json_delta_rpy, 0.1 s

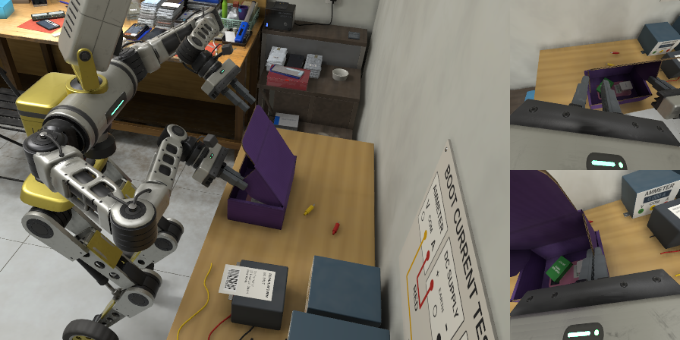R 472 -85 130, 88 -4 -48, -5 -100 -2, 2. L 438 119 242, 81 -18 -56, -32 -93 -18, 24. Base. Camera 620 -899 878, -11 76 -65, 98 19 5

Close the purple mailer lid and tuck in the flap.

{"right": {"grip": 0.00}, "left": {"position": {"x": 1.4, "y": -5.2, "z": 8.9}, "rotation": {"roll": 2.1, "pitch": 0.6, "yaw": -3.5}, "grip": 0.58}}
